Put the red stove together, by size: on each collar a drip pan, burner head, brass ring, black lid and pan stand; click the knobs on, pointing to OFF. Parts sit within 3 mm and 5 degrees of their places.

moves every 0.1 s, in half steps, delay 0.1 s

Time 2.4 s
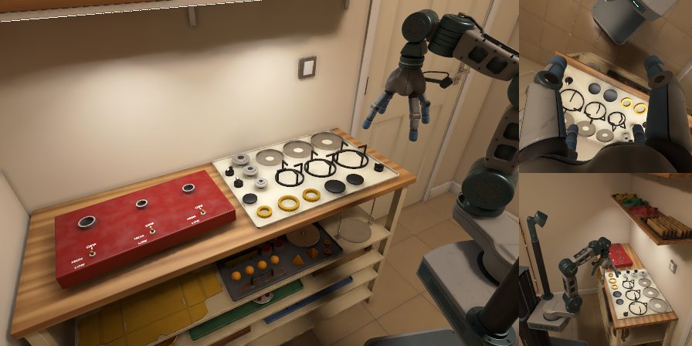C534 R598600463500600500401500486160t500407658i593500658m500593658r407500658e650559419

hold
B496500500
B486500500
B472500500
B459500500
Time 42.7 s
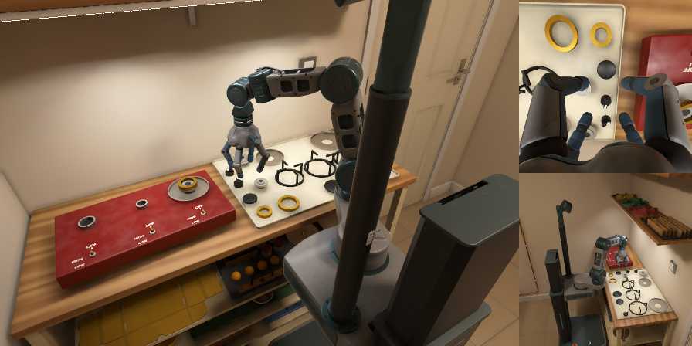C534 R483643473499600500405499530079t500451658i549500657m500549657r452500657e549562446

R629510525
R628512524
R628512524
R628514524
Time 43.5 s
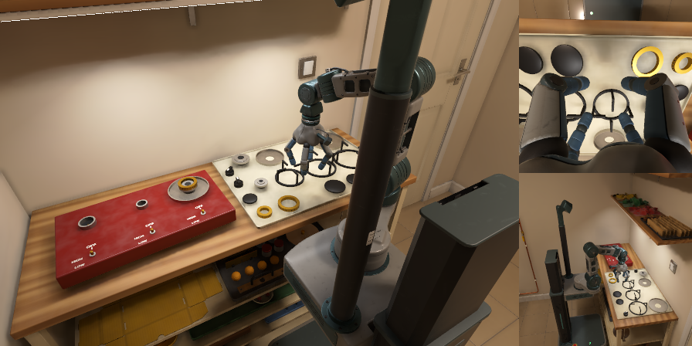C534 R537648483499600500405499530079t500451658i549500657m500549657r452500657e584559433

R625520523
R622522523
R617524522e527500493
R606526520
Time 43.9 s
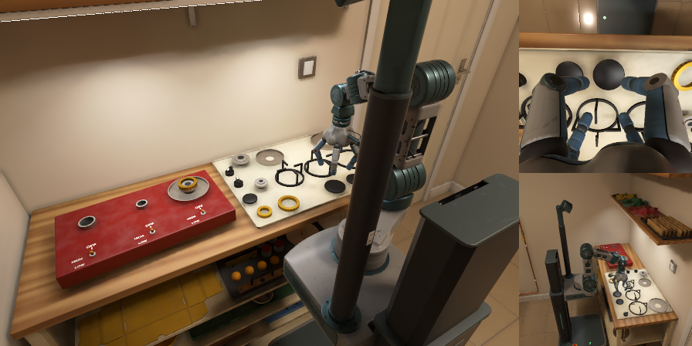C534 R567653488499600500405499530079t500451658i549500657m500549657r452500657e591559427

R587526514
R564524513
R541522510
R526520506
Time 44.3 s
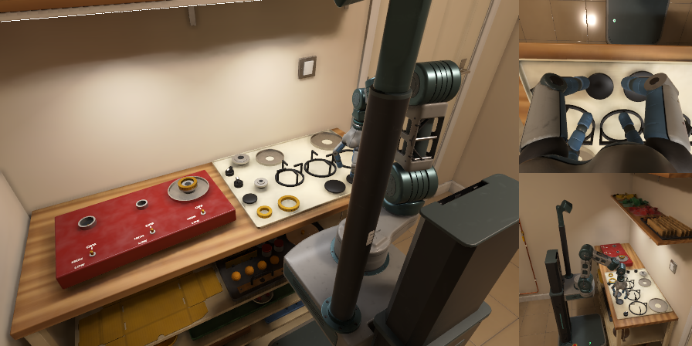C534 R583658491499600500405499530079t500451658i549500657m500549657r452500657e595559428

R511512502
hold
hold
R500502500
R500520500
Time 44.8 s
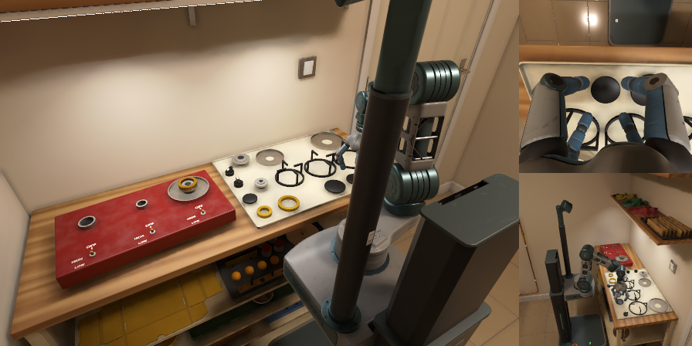C534 R586660492500600500405500531079t500451658i549500657m500549657r452500657e596560429

R500536500
R499542498
R499540498
R500532500t500505499i492500499m500492499r508500499
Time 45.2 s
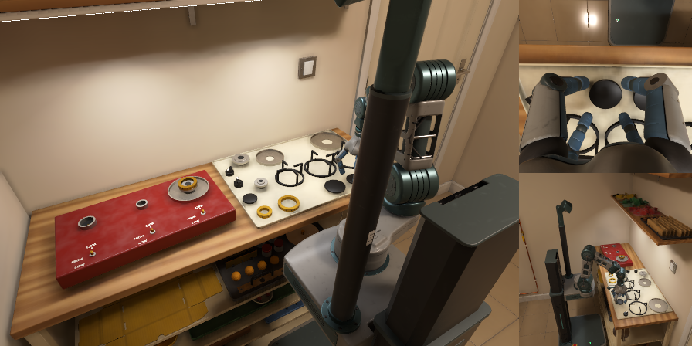C534 R586667492500600500405500531079t500451658i549500657m500549657r452500657e595560433

R500522500t500504500i497500500m500497500r503500500
R500512500t500507498i490500498m500490498r511500498
Rt500500501i501500500m500501500r499500500
Rt500504501i496500501m500497501r504500501
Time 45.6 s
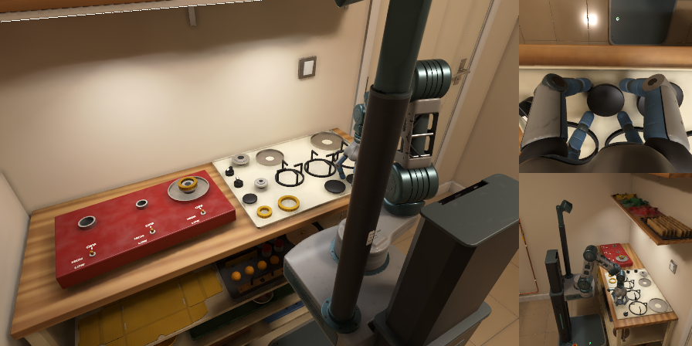C534 R586671492500600500405500531071t500454657i544500657m500545657r456500657e594561436

Rt500503501m500498501r503500501
Rt500504501i496500501
Rt500505500i495500500m500496500r500500501
Rt500505500i499500500m500501500r499500500
Rt500502499i498500499m500499499r502500499
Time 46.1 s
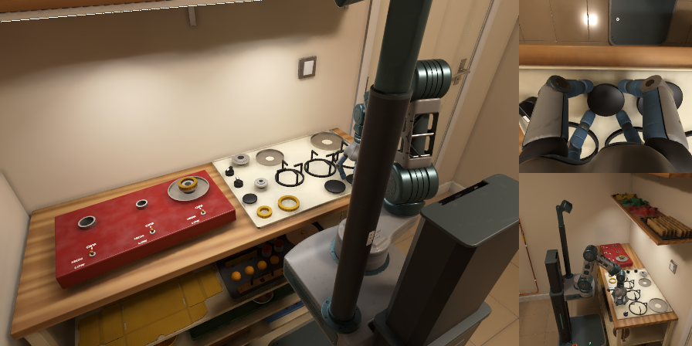C534 R586671491500600500405500531062t500460658i541500658m500541658r459500658e594561436

Rt500508497i487500496m500488496r513500496
Rt500514495i477500492m500476492r524500492
Rt500519493i471500489m500471489r529500489
Rt500518494
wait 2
R492480499
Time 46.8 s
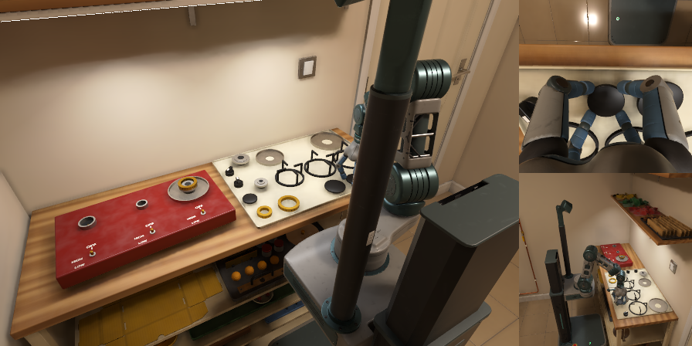C534 R586671492500600500405500531059t500462657i539500657m500540657r461500657e594561436

R478456496
R446440490
R415438485
R391446482
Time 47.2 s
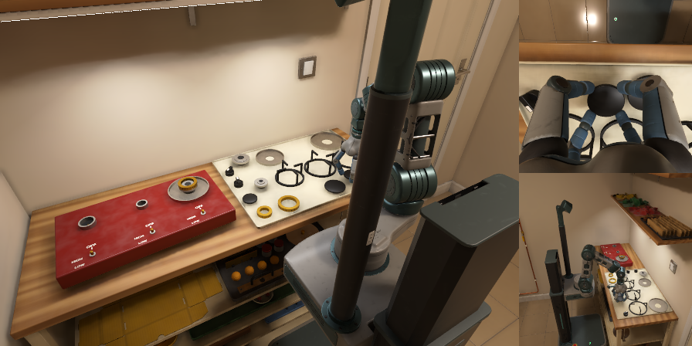C534 R581664491500600500405500531059t500462657i539500657m500540657r462500657e594560431

R382456479
R378464477
R376468476
R374472475
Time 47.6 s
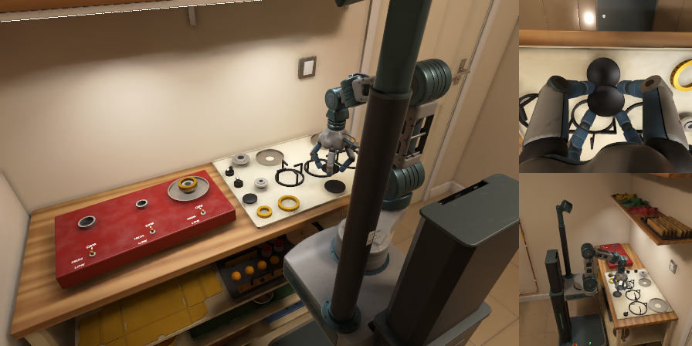C534 R560655487500600501405500531059t500462657i539500657m500540657r462500657e590559429

R373474478
R373478478
R375480477
R374482475
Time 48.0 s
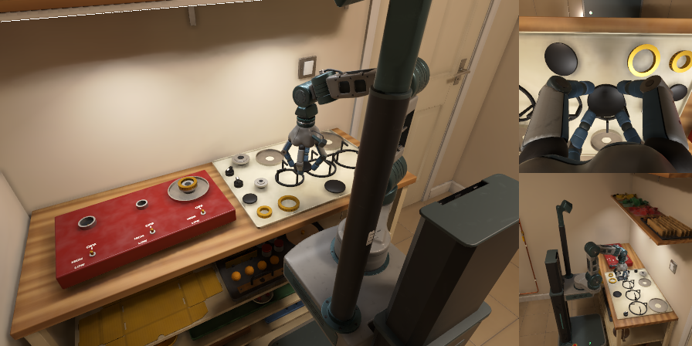C534 R534649482500600500405500531059t500462657i539500657m500540657r462500657e580559435

R374482475
R372484476e419508534
R373486478i472501489r528501489
R375488477i472501489r528501489
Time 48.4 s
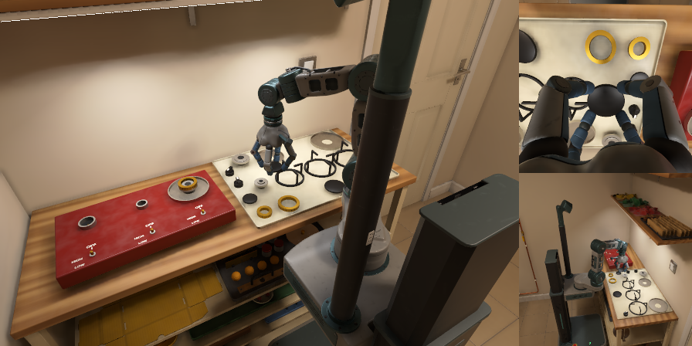C534 R507645477500600500405500531059t500462657i539500657m500540657r462500657e564560442

R372490476i472501489r528501489
R372492476i472501489r528501489
R375492477i472502489r528502489
R375494477i472502489r528502489
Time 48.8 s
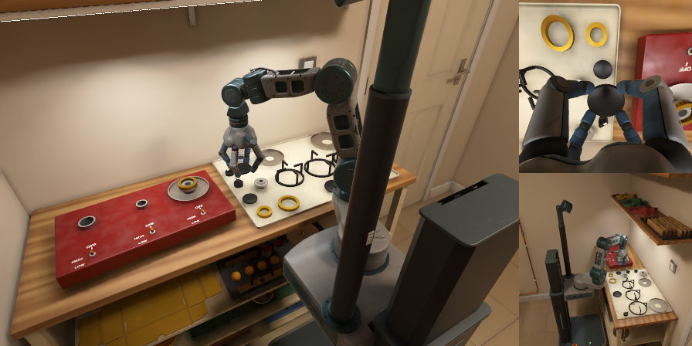C534 R477643471501600500405501531059t500462657i539500657m500540657r462500657e543563446

R373496478i472502489r528502489
R380500478i472502489r528502489
R393504478i472502489r528502489
R411510483i472502489r528502489
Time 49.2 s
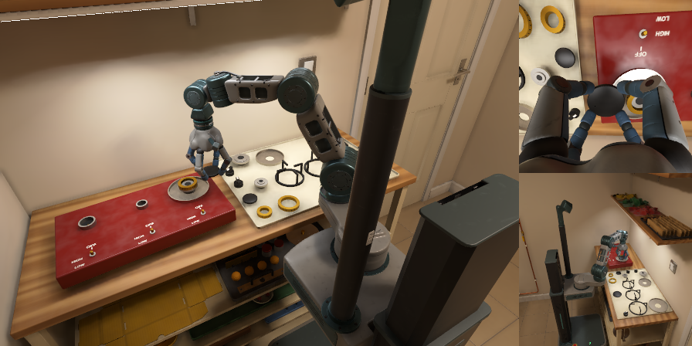C534 R451642466501600500405501531059t500462657i539500657m500540657r462500657e520569447

R430512489i472502489r528502489
R453514492i472502489r528502489e457528499
R472516495i472502489r528502489
R489510498i472502489m500472489r528502489
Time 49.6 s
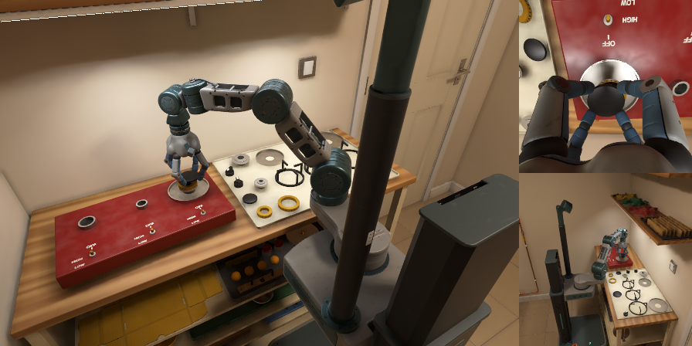C534 R435644463501600500405501531059t500462657i539500657m500540657r462500657e505576446

Ri472502489r528502489
Ri472502489r528502489
Rt500517495i472502490r528502489
Ri472502490r528502489
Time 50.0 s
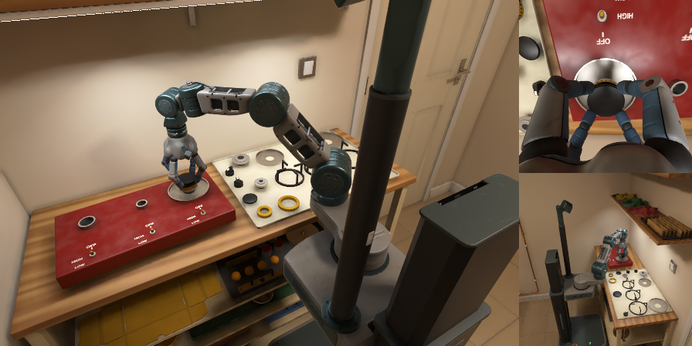C534 R433646463500600500405500531059t500462657i539500657m500540657r462500657e504577446

Ri472502490r528502489
Ri472502489r528502489
Ri472503489r528502489
Ri472503489r528503489
Ri472503489r528503489
Ri472503489r528503489
Ri472503489r528503489
Ri472503489r528503489
R502502499i472503489r528503489
R502508499i472503489r528503489
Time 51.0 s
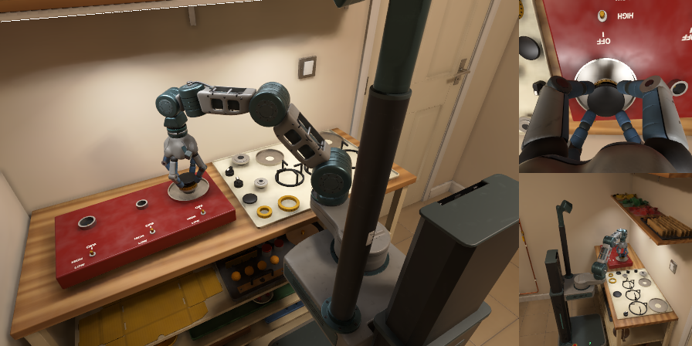C534 R434646463500600500405500531059t500462657i539500657m500540657r462500657e504577446

R500510500i472503489r528503489
R500510500i472503489r528503489
R500510500i472503489r528503489
R500510500i472503489r528503489
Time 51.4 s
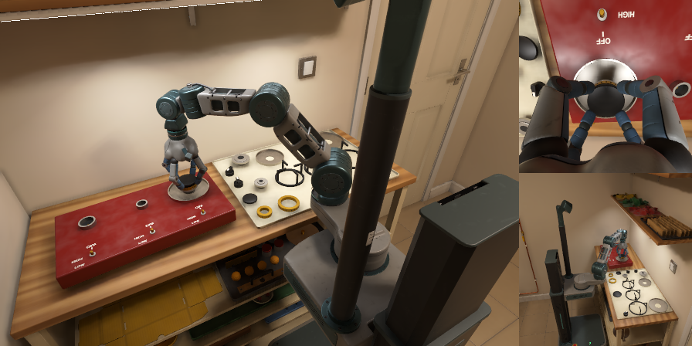C534 R434648463500600500405500531059t500462657i539500657m500540657r462500657e504577446

Ri472503489r528503489
Ri472503489r528503489
Ri472503489r528503489
Ri472503489r528503489
Rt500514495i476503491m500476491r524503491
Rt500506498i490501497m500490497r510501497
R500500500t500499500i501500500m500501500r499500500
Rt500497500i503500500m500503500r497500500
Rt500496500i504500500m500504500r496500500
Rt500491500i508500500m500508500r492500500
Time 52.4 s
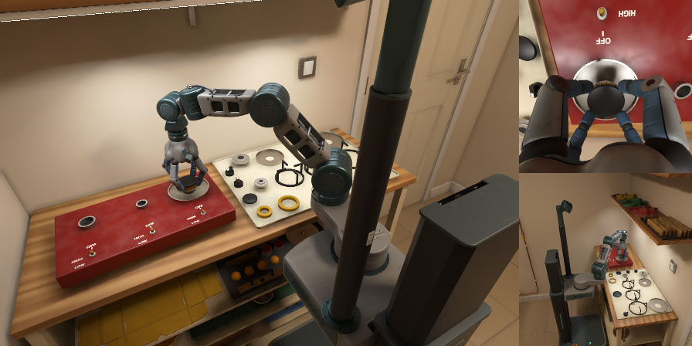C534 R434649463500600500405500531064t500459657i542500657m500542657r459500657e504577446

Rm500506500
Rt500495500i504500500
R506492501t500492500i508500500m500508500r491500500
R514476505t500481501i519500501m500519501r480500501
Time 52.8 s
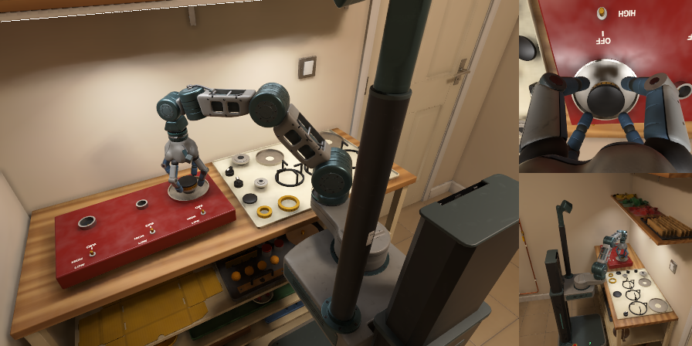C534 R434649463500600500405500531078t500451657i549500657m500548657r452500657e504577446

R532466514t500471501i530500501m500530501r470500501
R562470527t500473500i528500500m500528500r472500500
R589478537i519500499
R606486544m500509499r491500499
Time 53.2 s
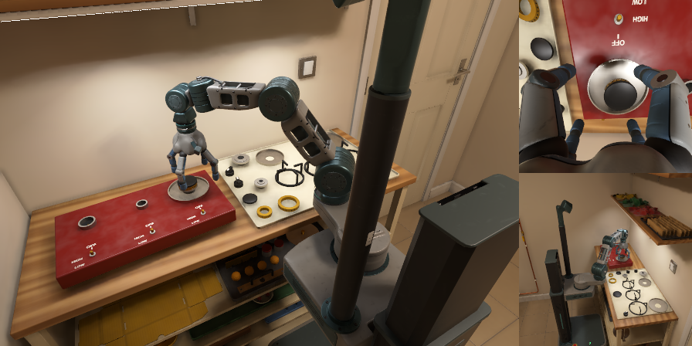C534 R440644466500600500405500531132t500424658i574500659m500574658r426500658e510574447

R612492545
R613496547
R613496547
R613500547
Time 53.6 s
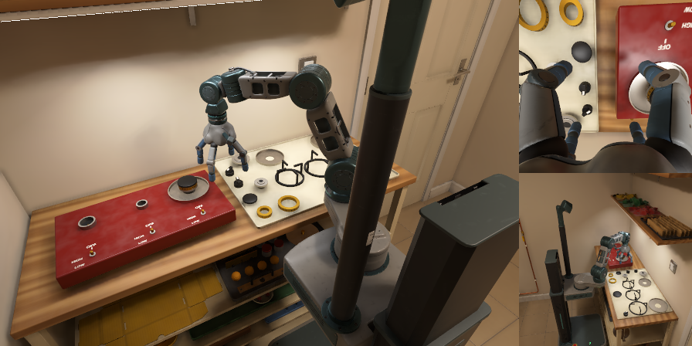C534 R466642477499600500405499530147t500417657i583500658m500583657r417500658e530567449

R613502547
R611504548
R611504548499502498500
R613506547
